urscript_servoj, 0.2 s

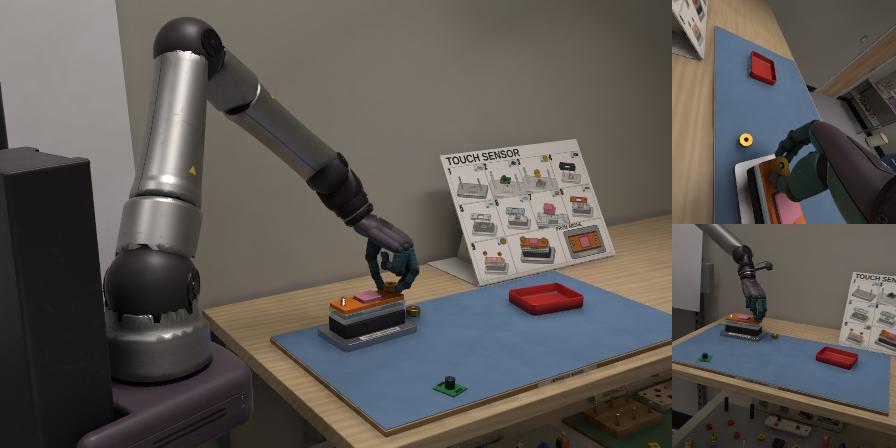R joints -35 37 -29 97 -28 40 91, 581 21 98, -1 0 -100, 53 -85 -1, 19, tips 16 29 124, 24 63 125, 6 64 125, -10 40 59, -21 40 54. Torso joints 687. Base. Camera -470 -787 571, 72 64 -26, 66 -75 -1
servoj([-0.6095, 0.6442, -0.5056, 1.6889, -0.4815, 0.7068, 1.5838])
rq_move(203)
set_thumb([0.016, 0.029, 0.124])
set_index([0.024, 0.063, 0.125])
set_middle([0.006, 0.064, 0.125])
set_ring([-0.010, 0.040, 0.059])
set_little([-0.021, 0.040, 0.054])
set_torso([0.687])
set_base([0.000, 0.000, 0.0000])

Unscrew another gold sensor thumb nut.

servoj([-0.4525, 0.5181, -0.3867, 1.8553, -0.6159, 0.3246, 1.1918])
rq_move(243)
set_thumb([0.017, 0.049, 0.118])
set_index([0.023, 0.054, 0.123])
set_middle([0.006, 0.056, 0.122])
set_ring([-0.010, 0.040, 0.058])
set_little([-0.021, 0.040, 0.053])
